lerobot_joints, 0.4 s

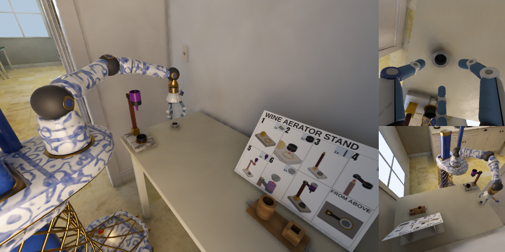R joints -26 78 -71 73 72 76 77, 626 -81 93, -1 0 -100, -51 -86 1, 75, tips 0 -46 146, 39 23 147, -39 23 147. Torso joints 592. Base. Camera -169 -640 562, 76 43 -50, 50 -87 1
{"j1.pos": -25.7, "j2.pos": 77.7, "j3.pos": -71.1, "j4.pos": 73.5, "j5.pos": 71.9, "j6.pos": 76.1, "j7.pos": 77.0, "grip.pos": 53, "thumb_x.pos": 0.0, "thumb_y.pos": -45.6, "thumb_z.pos": 146.2, "index_x.pos": 39.4, "index_y.pos": 22.6, "index_z.pos": 146.6, "middle_x.pos": -39.5, "middle_y.pos": 22.7, "middle_z.pos": 146.8, "t1.pos": 591.8, "forward.pos": 0.0, "left.pos": 0.0, "turn_left.pos": 0.0}

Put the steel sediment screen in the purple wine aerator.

{"j1.pos": -25.6, "j2.pos": 79.6, "j3.pos": -70.8, "j4.pos": 73.1, "j5.pos": 73.9, "j6.pos": 74.9, "j7.pos": 76.8, "grip.pos": 53, "thumb_x.pos": 0.0, "thumb_y.pos": -45.8, "thumb_z.pos": 146.2, "index_x.pos": 39.5, "index_y.pos": 22.6, "index_z.pos": 146.6, "middle_x.pos": -39.8, "middle_y.pos": 23.1, "middle_z.pos": 146.8, "t1.pos": 591.0, "forward.pos": -0.1, "left.pos": 0.0, "turn_left.pos": 0.0}
